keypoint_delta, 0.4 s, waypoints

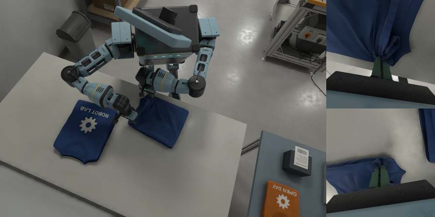R -142 1124 430, 22 97 -13, -84 26 48, 3. L -34 1122 612, 22 97 -12, -83 25 49, 3. Base. Camera 1159, 3 91 42, 100 -4 0

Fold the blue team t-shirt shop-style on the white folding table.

R494504503496501501503499497 L499504501504499497496501502 B500500500
